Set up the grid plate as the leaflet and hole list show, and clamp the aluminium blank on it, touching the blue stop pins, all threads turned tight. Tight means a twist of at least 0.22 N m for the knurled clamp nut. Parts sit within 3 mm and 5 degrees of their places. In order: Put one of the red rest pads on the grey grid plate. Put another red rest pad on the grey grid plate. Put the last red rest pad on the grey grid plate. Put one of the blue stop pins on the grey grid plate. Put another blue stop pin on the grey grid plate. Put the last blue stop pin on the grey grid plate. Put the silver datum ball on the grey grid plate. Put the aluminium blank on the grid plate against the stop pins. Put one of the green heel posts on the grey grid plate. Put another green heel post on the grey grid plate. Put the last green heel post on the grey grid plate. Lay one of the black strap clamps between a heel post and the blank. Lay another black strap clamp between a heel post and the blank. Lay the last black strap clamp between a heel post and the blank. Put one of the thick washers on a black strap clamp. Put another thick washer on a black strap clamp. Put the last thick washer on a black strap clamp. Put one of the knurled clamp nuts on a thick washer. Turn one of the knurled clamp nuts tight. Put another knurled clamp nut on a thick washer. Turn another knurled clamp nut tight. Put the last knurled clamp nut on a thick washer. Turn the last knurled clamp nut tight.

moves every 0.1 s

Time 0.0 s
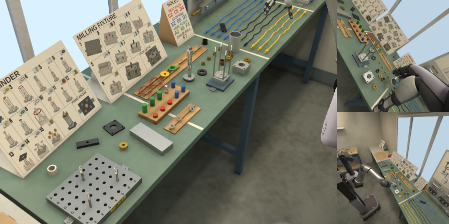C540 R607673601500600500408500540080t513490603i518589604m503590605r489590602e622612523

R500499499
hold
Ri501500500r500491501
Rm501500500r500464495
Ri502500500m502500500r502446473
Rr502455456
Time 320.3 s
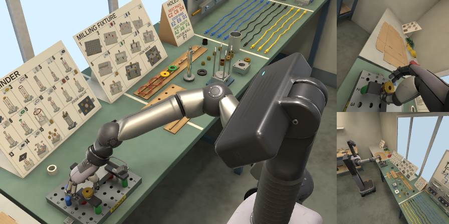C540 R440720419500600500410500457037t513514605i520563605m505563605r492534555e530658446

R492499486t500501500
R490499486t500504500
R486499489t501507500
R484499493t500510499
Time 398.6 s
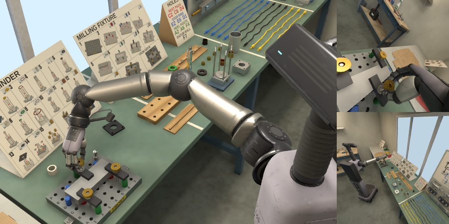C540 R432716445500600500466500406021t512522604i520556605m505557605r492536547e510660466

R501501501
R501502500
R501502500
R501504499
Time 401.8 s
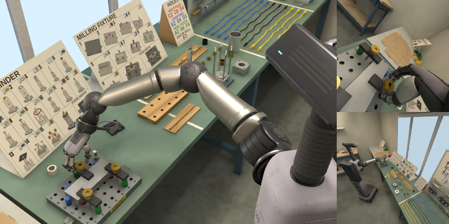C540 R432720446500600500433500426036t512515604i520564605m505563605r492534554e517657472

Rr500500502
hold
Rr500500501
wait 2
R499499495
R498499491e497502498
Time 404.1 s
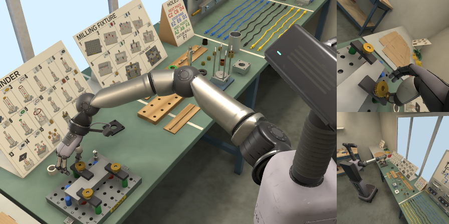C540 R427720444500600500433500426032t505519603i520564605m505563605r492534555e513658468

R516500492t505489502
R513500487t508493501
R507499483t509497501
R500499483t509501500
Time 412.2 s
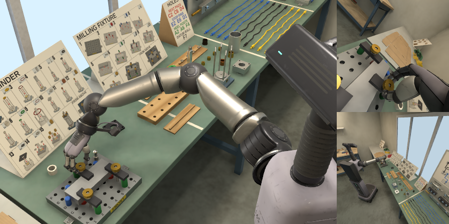C540 R432721445500600500433500426024t512520605i520557606m505557606r492534555e517658472

Rt500505499i499499500m500498499r500500499
Rt501514495i499496498m500495496r500500498
Rt502523491i498491497m499490495
Rt502523492i499490497r500500497
Rt502523492i499488497m499487496
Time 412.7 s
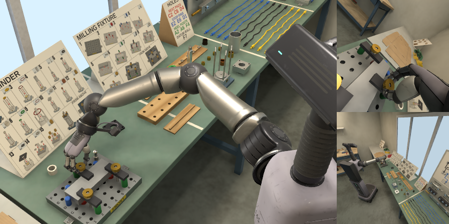C540 R432721446500600500433500426022t513523604i520558605m505558605r492534553e517658472

Rr500500498
Rr500500498
Rr500500498
hold
R501499499500503500500r500500498
R501499499500509500500
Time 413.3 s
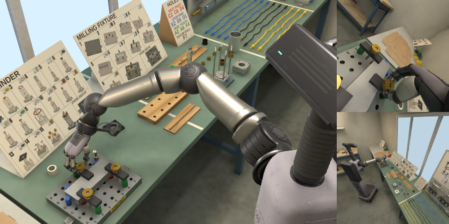C540 R432721446500600500433500426021t512523604i521556605m504557605r492534550e517658472

R501499499500521500500
R501499499500534500500r500501498e510481502
R500499498500542500500
R500499498500546500500
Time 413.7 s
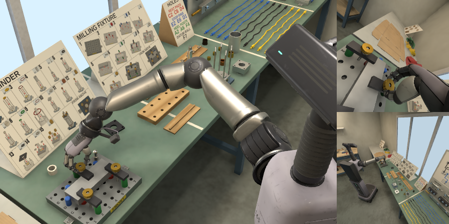C540 R432721446500600500413500451020t509523604i521556605m505556605r492535548e520652472

R501499498499545500500t508521493i497491497m500491496r500501499
R501499500499541500500t510523492i497491497m500489495
R501499501500537500500t512523492r500501500
R501499501500534500500t513523492
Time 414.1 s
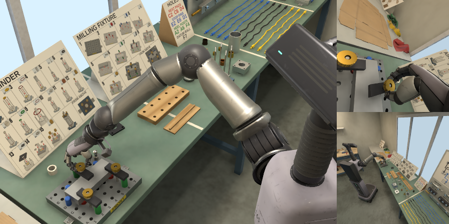C540 R432721445500600500400500496019t506524603i520555605m505556605r492536547e515634455

R501498501500533500500i498490497
R501498500500533500500
R501498500500532500500t514523492
R501498499501530501500
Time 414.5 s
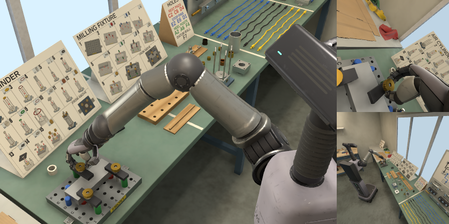C540 R432721446500600500405500532019t506524603i520556605m505556605r492536547e509627431

R501498499501526501500t516523492
R501498499501521500500
R501498499500514500500
R501498499500508500500t518523491i497489496
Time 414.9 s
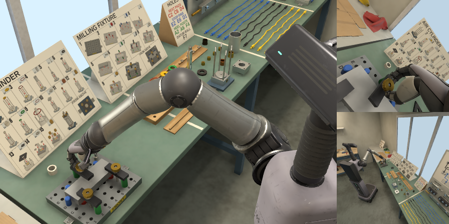C540 R432721446500600500417500555019t506524603i521556605m505555605r492536547e507628419

hold
Rt518523491i497486495m500491496
Rm500497499
hold
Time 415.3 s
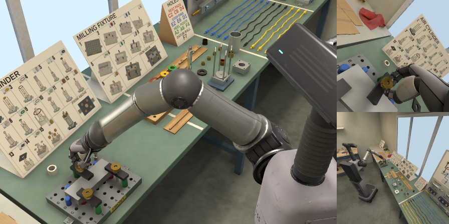C540 R433721447500600500418500557015t511525603i520557605m505550603r492536547e507628418

Rt510516495i498489497m500498500
Rt504506499i499496499m500499500
Rt500499500i500501500m500501500
Rt501498500i500502500m500502500
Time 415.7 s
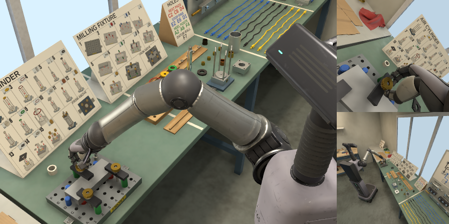C540 R433721447500600500418500557018t508524604i520559605m505551603r492536547e507628418

Rt502497500i500503500m500503500
Rt502496500i500504500m500504500
Rt504491500i500507500m501510500r500499504
Rt504491500i500504500m501512501
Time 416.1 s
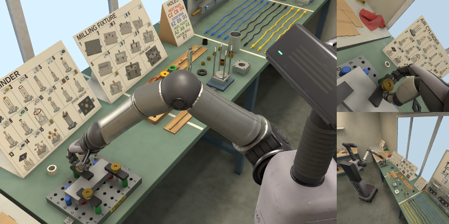C540 R432721446500600500418500557032t511517604i520564605m505559604r492535549e507628418

Rt503494500m501512501r500499504
Rt501498500m500505501r500499504
Rt500500501m500500501r500499504
Rt500501501
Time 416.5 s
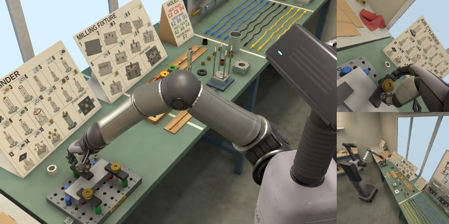C540 R432721446500600500418500557040t513513604i520565605m505566605r492534554e506628418

Rm500498500r500500502
Rm500499500
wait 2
Rt500508500i500492500m500492500
Rt500512500i500488500m500488500
Rt500512500i500488500m500488500
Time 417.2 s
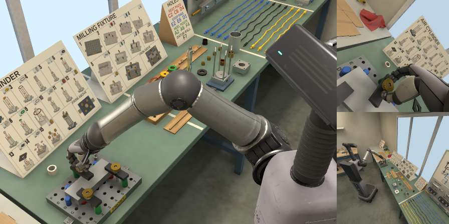C540 R432721446500600500418500557027t513520605i520559605m505559605r492534555e506628418

Rt500503499i500499499m500499499
Rt501511496i499497498m500497497r500500498
Rt502521493i499492497m500493496
Rt502523492i499490497m500491496r500500497
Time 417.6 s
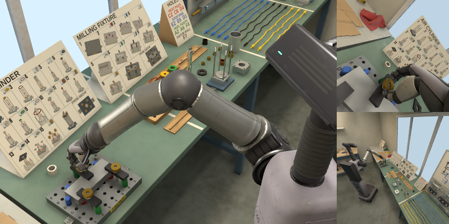C540 R432721446500600500418500557023t513522604i520558605m505557605r492534554e506628418

Rt502522492i499488497m500489496
Rt502522492i498488497r500500498
Rr500500498
Rr500500498
hold
R500499499500501500500r500500498
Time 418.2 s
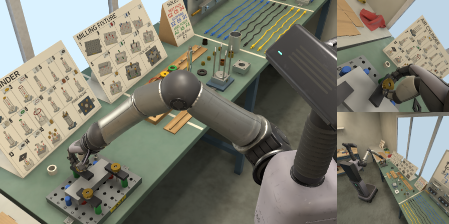C540 R432721446500600500418500557022t513523604i520558605m506557604r492534550e506628418

R500499499500502500500
R500499499500506500500
R500499499500510500500t502523492m499490497r500501498
R500499499500514500500
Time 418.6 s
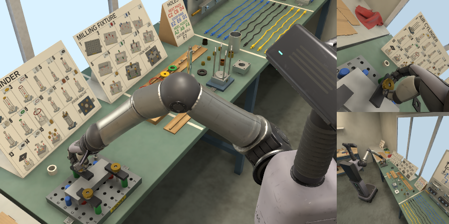C540 R432721446500600500422500563021t512523604i519557605m505556605r492535548e506629416

R500499499500517500500e497505488
R500499499500519500500t504519493i499490497m500492497r500501499
R501499500500519500500t505517495i499492498m500493498
R501499500500517500500t506519494i499491498m500492497
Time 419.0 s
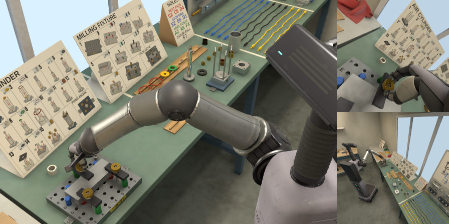C540 R432721446500600500437500578020t509523604i520556605m505556605r492536547e505631412

R501498500500513500500t507522493i499490498m500491497
R500499499500509500500t508523492i498490497
Rt509523492
Rm499491496
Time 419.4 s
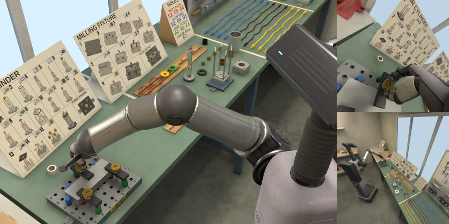C540 R432721445500600500445500584020t508523604i520556605m506556605r492536547e504632410

hold
Rt511523492
hold
Rt509518495i499493498m500494498
Rt503506499i500497499m500498499
Rt500499500i500501500m500501500
Rt500498500i500502500m500502500
R501499499t500497500i499503500m500503500
Rt501496500i500504500m500504500
Rt503492500i500506500m500506500r500499504
